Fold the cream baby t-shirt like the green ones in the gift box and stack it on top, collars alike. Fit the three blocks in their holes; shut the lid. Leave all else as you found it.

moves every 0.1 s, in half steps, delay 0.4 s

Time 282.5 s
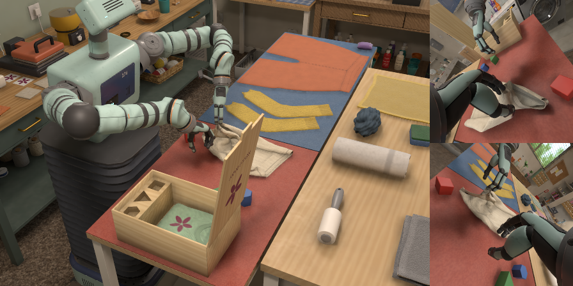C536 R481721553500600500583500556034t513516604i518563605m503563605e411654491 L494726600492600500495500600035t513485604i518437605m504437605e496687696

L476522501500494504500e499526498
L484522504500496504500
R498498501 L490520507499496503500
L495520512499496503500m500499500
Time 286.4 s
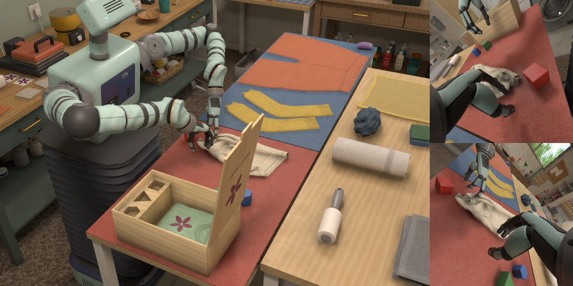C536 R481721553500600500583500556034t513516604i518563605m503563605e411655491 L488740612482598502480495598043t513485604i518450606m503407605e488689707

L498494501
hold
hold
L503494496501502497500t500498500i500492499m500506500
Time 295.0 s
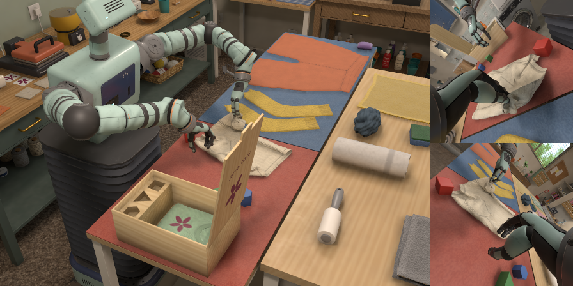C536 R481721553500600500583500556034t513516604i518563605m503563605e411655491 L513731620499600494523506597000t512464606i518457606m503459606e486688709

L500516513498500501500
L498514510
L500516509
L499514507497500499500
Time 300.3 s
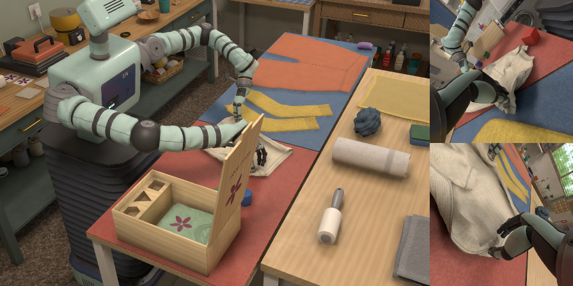C536 R528747558509599489555505584032t513517604i518562605m503562605e444688521 L515741627498599490522510597000t512465606i518457606m503459606e482691713

Rt500504500i500495500m500495500
Rt500504500i500495500m500495500
Ri500495500m500495500
R496498500t500503500i500495500m500495500
Rt500504500i500495500m500495500
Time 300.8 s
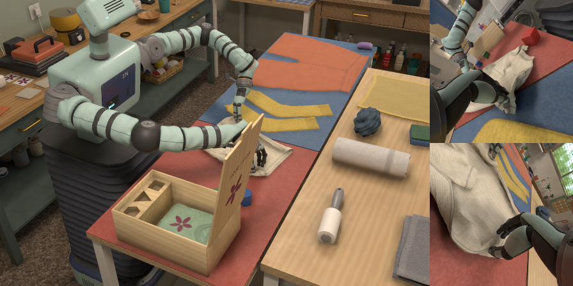C536 R528747558509599489555505583025t513520604i518558605m503558605e444688521 L515741627498599490522510597000t512465606i518457606m503459606e482691713

Ri500495500m500495500
Rt500504500i500494500m500495500
Rt500504500i500494500m500495500
Rt500504500i500494500m500495500
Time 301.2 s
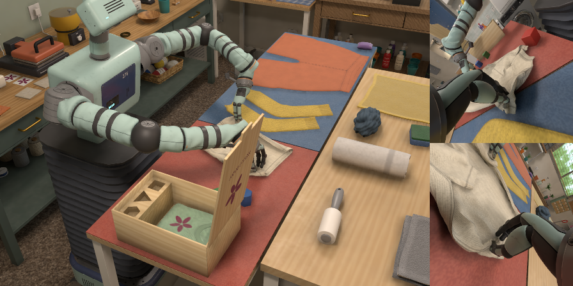C536 R528747558509599489555505584017t513523604i518553605m503552605e444688521 L515741627498599490522510597000t512465606i518457606m503459606e482691713

Rt500504500i500494499m500495500
Rt500504500i500494499m500494500
Rt500504500i500494498m500494499
Rt500505500m500495500
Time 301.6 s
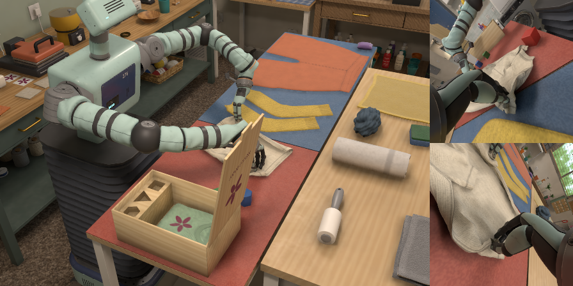C536 R528747558509599489555505583006t513527604i518546606m503547605e444688521 L515741627498599490522510597000t512465606i518457606m503459606e482691713

Rt500506500
Rt500508499
Rt500508499
Rt500509499
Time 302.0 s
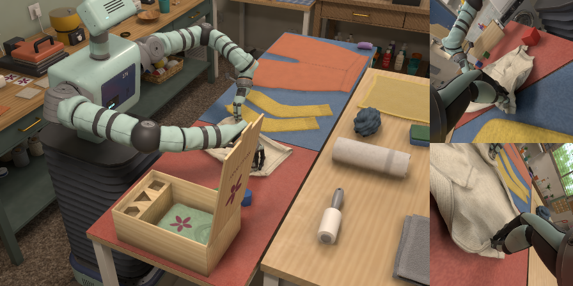C536 R528747558509599489555505583000t513529605i518542605m503540606e444688521 L515741627498599490522510597000t512465606i518457606m503459606e482691713

Ri500499500m500498499
Rt501511496i499497499m501495497
Rt502520493i498490496m501493496
Rt503524490i498486494m501491495
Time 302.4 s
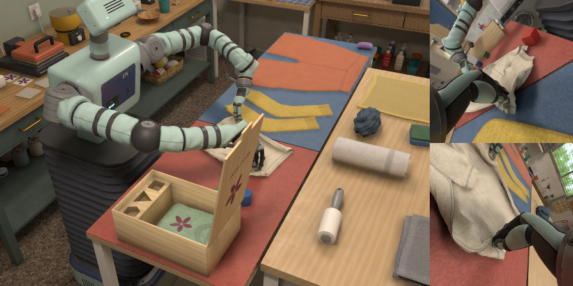C536 R528747558509599489555505583000t512533606i518540605m503540606e444688521 L515741627498599490522510597000t512465606i518457606m503459606e482691713

hold
hold
hold
R496488497i499487494
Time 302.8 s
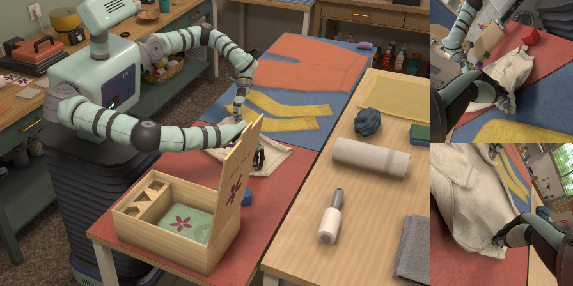C536 R528747558509599489555505583000t512536605i516542605m504540606e444688521 L515741627498599490522510597000t512465606i518457606m503459606e482691713

R497478495501500497500
R497472490502500495500
R497470486502500495500
R495474482502498495500
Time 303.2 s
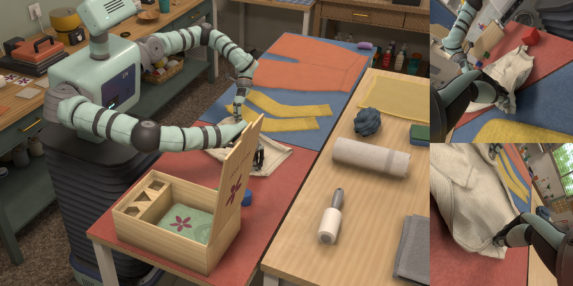C536 R528746558509599489555505583000t512536605i517540605m505540606e444688521 L515741627498599490522510597000t512465606i518457606m503459606e482691713

R495478478503498494500
R496486475503500494500
R497492472503502494500
R495494473502500495500e490500485
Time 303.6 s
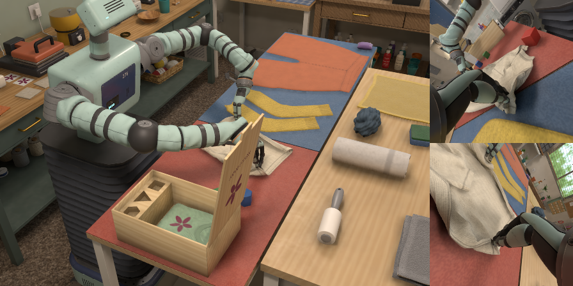C536 R528741555513599490555502584000t512536605i517540605m505539606e443686517 L515741627498599490522510597000t512465606i518457606m503459606e482691713

R494494471502500495500
R496494475502500495500
R495496478
R496498488501500497500
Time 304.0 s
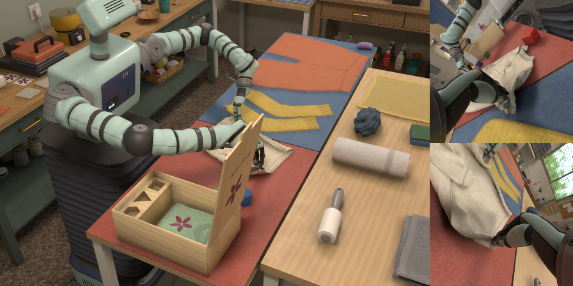C536 R528740549517598492555497584000t512536605i517540605m505539606e440686513 L515741627498599490522510597000t512465606i518457606m503459606e482691713

hold
hold
R496496500
hold
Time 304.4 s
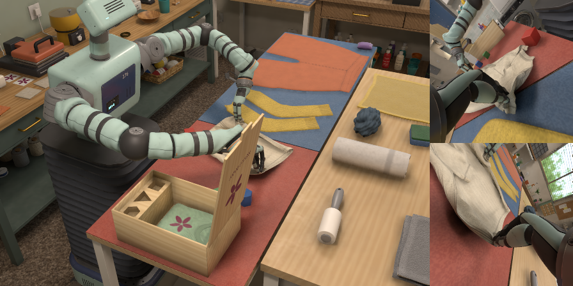C536 R528739545520598493555495584000t512536605i517540605m505539606e438687510 L515741627498599490522510597000t512465606i518457606m503459606e482691713

hold
hold
hold
R500498491501502497500
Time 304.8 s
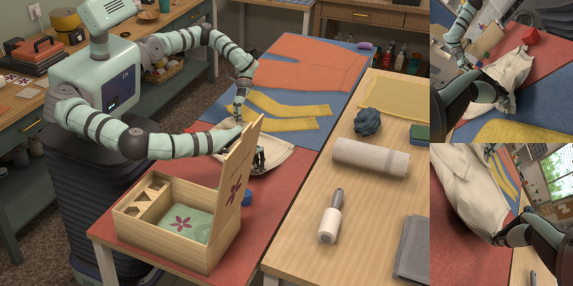C536 R528739545520598493555495584000t512536605i517540605m505539606e438687510 L515741627498599490522510597000t512465606i518457606m503459606e482691713

R502500486500504496500 L499498498
R503500480500504496500 L503498496
R506502477500504496500 L503498496
R508504476501504493500 L503498496
R508504476500504491500 L504498495
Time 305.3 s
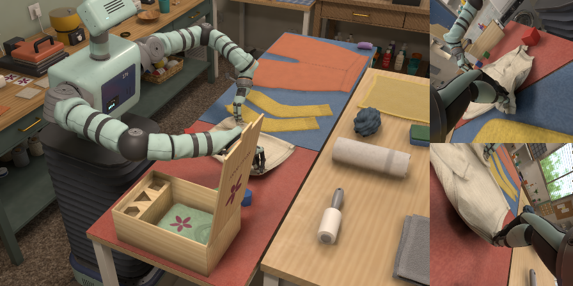C536 R529740543522597493556494583000t512536605i517540605m505539606e438687509 L515741627498599490522510597000t512465606i518457606m503459606e482692713

R508506476500506491500 L504500495
R509508477500506491500 L504500495
R508510480500506491500 L503498494
R507512483503504492500 L503498494
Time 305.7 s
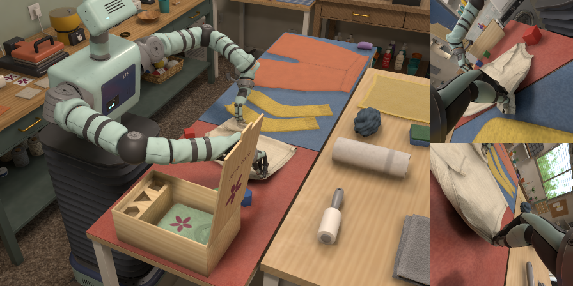C536 R531741538526596492558491581000t512536605i517540605m505539606e437690509 L516742626498599490523510597000t512465606i518457606m503459606e483693712

R506510486503504492500 L505498493
R505510488501504493500 L506498495
R504508491499504494500 L503498496
R503506494500502496500 L500498496
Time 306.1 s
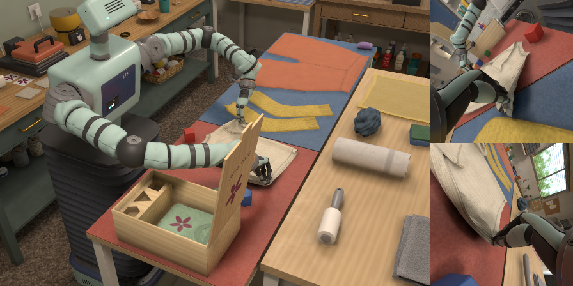C536 R534744534531595492560487579000t512535606i517540605m505539606e436693508 L518742625498599490523510597000t512465606i518457606m503459606e484694711

R499502498501502497500
hold
hold
hold
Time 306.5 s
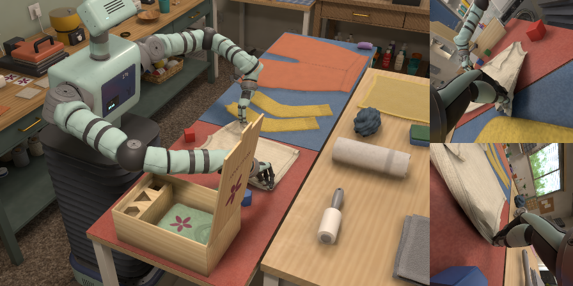C536 R536746532535593491562484577000t512535606i517540605m505539606e436696509 L519742624498599490523510597000t512465606i518457606m503459606e485695709

Rt502518493i499492496m499496497
Rt501502498i501505500m499508499
Rt500485500i501516501m499521501
Rt501484499i501518500m500518500
Rt500480499m500515499
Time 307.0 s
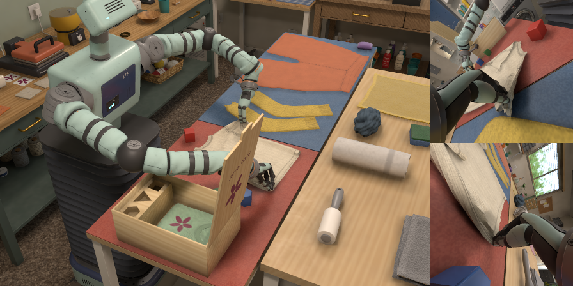C536 R536747532536593491562484577000t512536605i517541605m504539606e436696509 L519742624498599490522510597000t512465606i518457606m503459606e485695709

Rt500490499m500508499
Rm500504500
hold
hold
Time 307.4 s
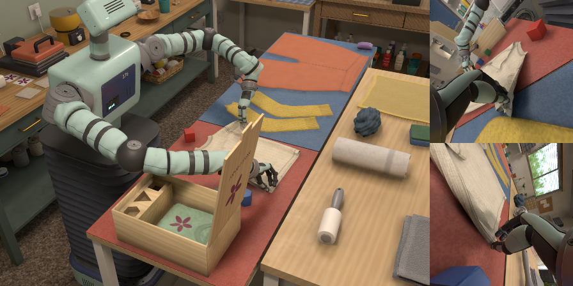C536 R536747532536593491562484577022t513523605i518558606m503557606e436696509 L519742624498599490522510597000t512465606i518457606m503459606e485695709

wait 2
R495486498
R493476499
R492470497
R492464497
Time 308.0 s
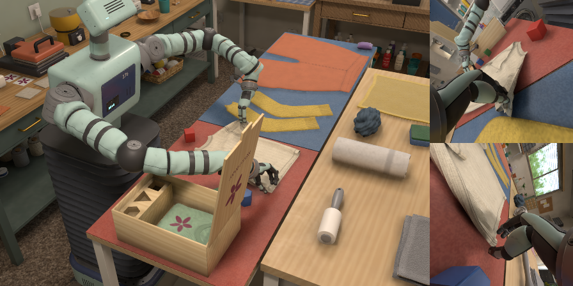C536 R536747532536593491562484577031t513517604i518561605m503561606e436696509 L519742624498599490522510597000t512465606i518457606m503459606e485695709

R493466499e501480497
R493474499e502484499
R495482498e503492501
hold
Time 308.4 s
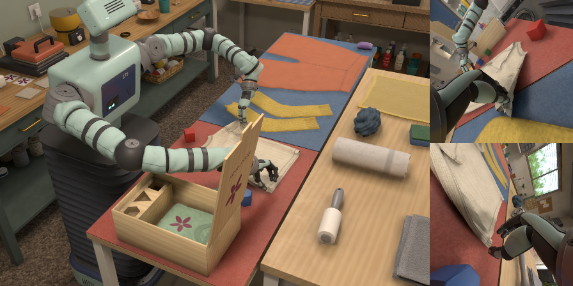C536 R535741531536593491562484577031t513517604i518561605m503561606e435693506 L519742624498599490522510597000t512465606i518457606m503459606e485695709

hold
hold
R491492509501502502500t500499500i500501500m500501500
R486486516502504504500
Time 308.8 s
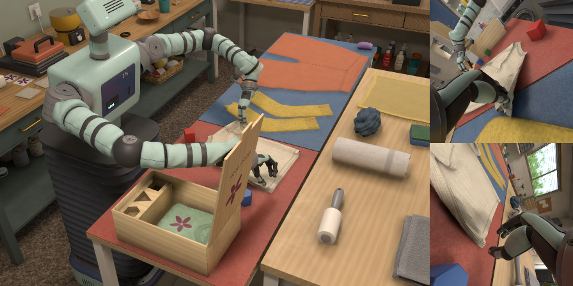C536 R534738531536593491562484577031t513517604i518561605m503561606e434690506 L519742624498599490522510597000t512465606i518457606m503459606e485695709

R482482521501506506500
R480482526502508508500
R480482531502510508500
R479482533503510510500
R474482536503510510500
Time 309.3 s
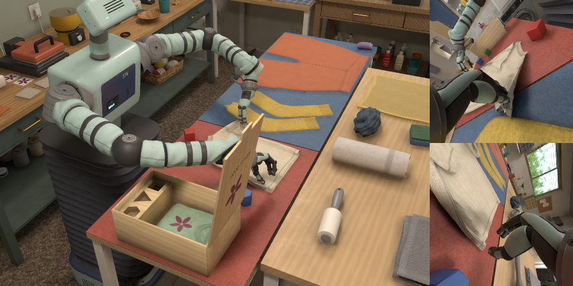C536 R533736534533594491564484575032t513517604i518561605m503562606e434686504 L519742624498599490522510597000t512465606i518457606m503459606e485695709

R473484539503510510500e506458508
R472486542504512512500
R471488544504514512500
R471492544504512512500
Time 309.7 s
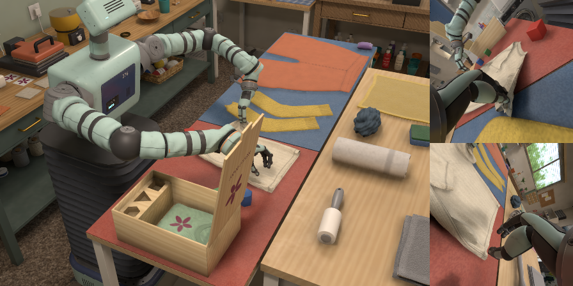C536 R529733541526596490570488570032t513517604i518562605m503562606e434679504 L519742624498599490522510597000t512465606i518457606m503459606e485695709

R471496544506512511500
R471500544507512510500
R471502544507510510500
R471504544506510508500
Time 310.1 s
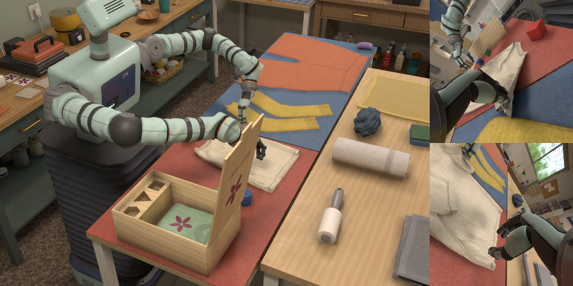C536 R523731550518598491577492563032t513517604i518562605m503562606e435669507 L519742624498599490522510597000t512465606i518457606m503459606e485695709

R473504543506510508500
R476506540506510508500
R478506536504510507500
R478508532504508507500
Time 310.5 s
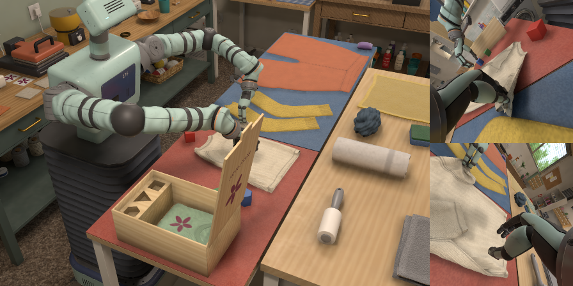C536 R517732560510599494583495556032t513517604i518562605m503562606e437664510 L519742624498599490522510597000t512465606i518457606m503459606e485695709

R481508528505506506500e509494518
R483506524505506504500e509494518
R486506521502506504500e509504513
R490504512e505506506
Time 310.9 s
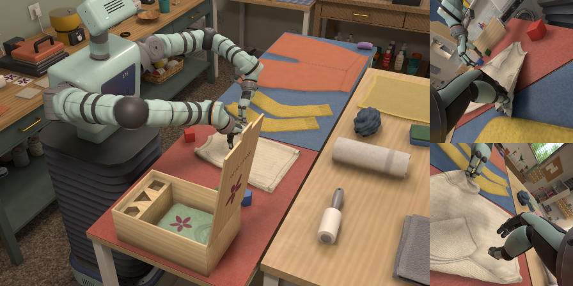C536 R512734569504600497587498549032t513517604i518562605m503562606e439662514 L519742624498599490522510597000t512465606i518457606m503459606e485695709

Re502500504
hold
R496496500
hold
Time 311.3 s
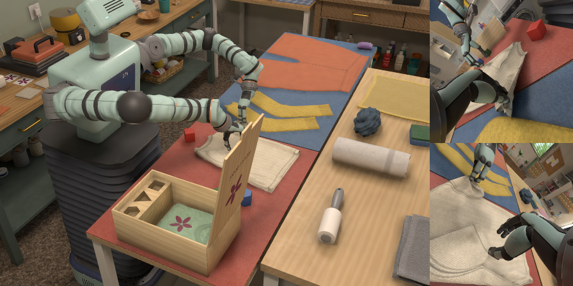C536 R510736574500600500589500545032t513517604i518562605m503562606e440661517 L519742624498599490522510597000t512465606i518457606m503459606e485695709

Rt500502501i500498500m500497500
R497504499502498499500t500503500i500497500m500498500
R495510498t501509499i500493499m500496499
R495516498500496500500t500503500i500498500m500499500
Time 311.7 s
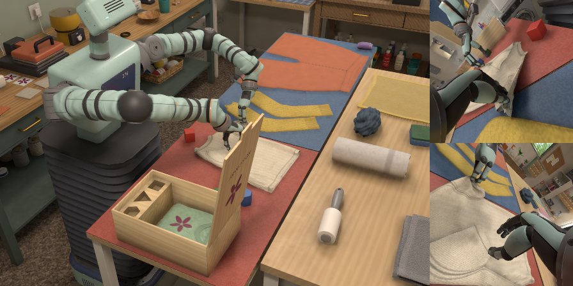C536 R509736574500600500589500545032t513517604i518562605m503562606e440661517 L519742624498599490522510597000t512465606i518457606m503459606e485695709

R495520498500494500500t499500500i500501500
R492522497501494497500t499497500
R492524497501494497500t500498500
R492522497
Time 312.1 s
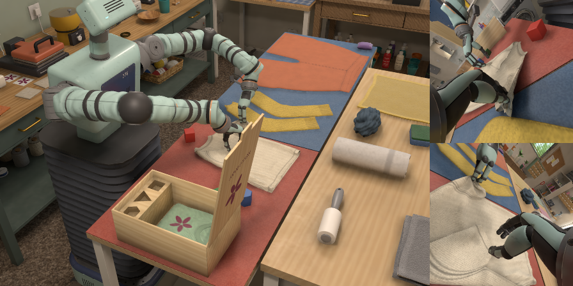C536 R509738574500600500589500546024t513521604i518557605m503559605e440663516 L519742624498599490522510597000t512465606i518457606m503459606e485695709

R492522497500496500500
R493518499502494499500
R495512498
R496506497
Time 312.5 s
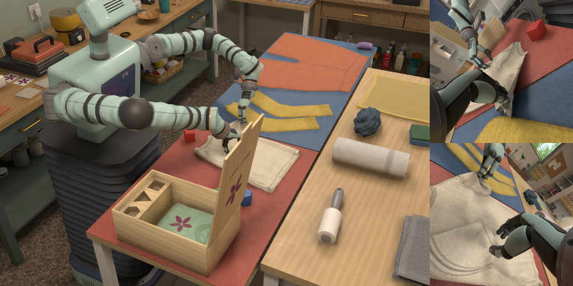C536 R508744574501600501586499550027t513520604i518559605m503559606e441667515 L519742624498599490522510597000t512465606i518457606m503459606e485695709

hold
hold
Rt500502500i500497500m500497500
Rt500504500i500495500m500494500
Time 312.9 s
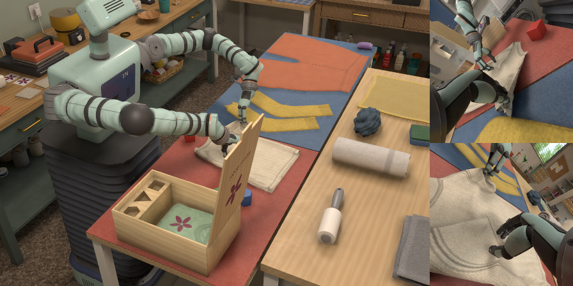C536 R508748573501600501585498553027t513520604i518559605m503559606e441670514 L519742624498599490522510597000t512465606i518457606m503459606e485695709

Rt500504500
Rt500504500i500495500m500494500
Rt500504500i500495500m500494500
Ri500495500m500494500
Rt500504500i500494500m500494499
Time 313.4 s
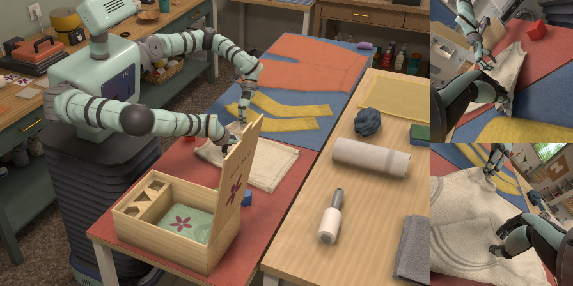C536 R508748573501600501585498553020t513522604i518556605m503555606e441670514 L519742624498599490522510597000t512465606i518457606m503459606e485695709

Rt500504500i500494500m500494499
Rt500504500i500494500m500494500
Rt500504500i500494500m500495500
Rt500504500i500494499m500495500
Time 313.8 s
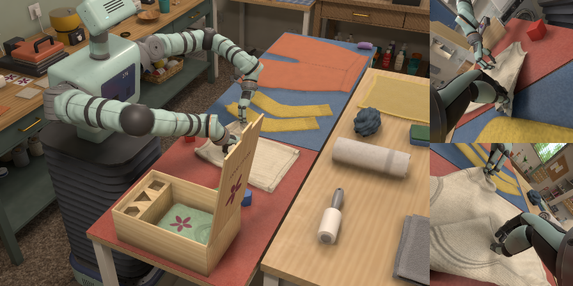C536 R508748573501600501585498553011t513526604i518550606m503548606e441670514 L519742624498599490522510597000t512465606i518457606m503459606e485695709

Rt499505500i500493498m500494500
Rt499505500i500494498
Rt500506500
Rt500506498i500498499m500497498
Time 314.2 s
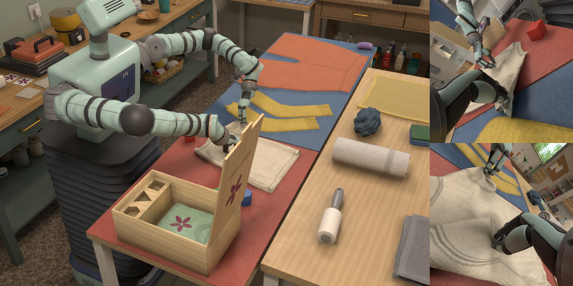C536 R508748573501600501585498553001t513530605i518544606m503542605e441670514 L519742624498599490522510597000t512465606i518457606m503459606e485695709

Rt501514495i499493497m501494497
Rt502521492i498488495m501492496
Rt502523490i498486494m501492495
hold
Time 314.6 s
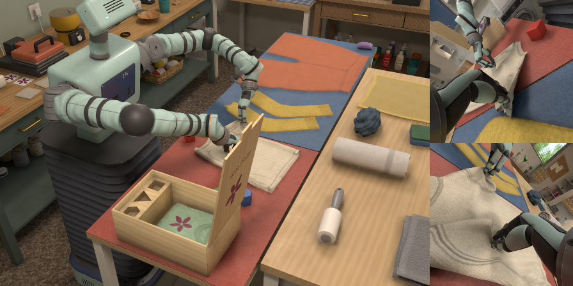C536 R508748573501600501585498553000t512530606i518542605m503540606e441670514 L519742624498599490522510597000t512465606i518457606m503459606e485695709

Rt503523491
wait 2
R496490500498498501500
R496480500498494501500
R496474500498492501500
R496470500497492504500
